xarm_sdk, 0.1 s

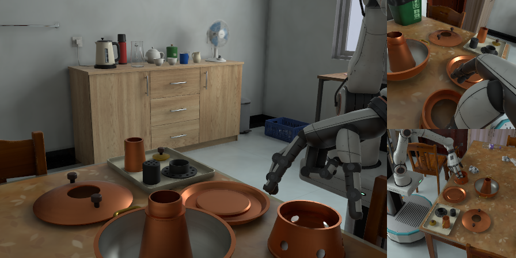R 581 241 869, 44 12 -89, 26 -97 0, 136, tips 21 -16 175, 34 148 177, 9 149 178, -14 57 94, -30 55 85. Base. Camera 1149 654 1181, -56 -79 -26, -82 58 1
arm.set_servo_cartesian([580.6, 240.8, 869.0, 179.9, -27.3, 15.1])
arm.set_gripper_position(850)
arm.move_thumb(21.3, -15.8, 175.2)
arm.move_index(33.7, 148.3, 177.0)
arm.move_middle(8.6, 149.2, 177.9)
arm.move_ring(-14.4, 56.6, 94.2)
arm.move_little(-30.5, 55.4, 85.1)
base.move(0.0, 0.0, 0.0)

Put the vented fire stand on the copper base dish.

arm.set_servo_cartesian([581.1, 241.7, 854.2, 179.9, -27.3, 15.1])
arm.move_thumb(21.2, -15.5, 175.3)
arm.move_index(33.1, 148.4, 177.0)
arm.move_ring(-14.5, 56.7, 94.2)
arm.move_little(-29.6, 55.6, 85.0)
base.move(0.1, -0.1, 0.0)
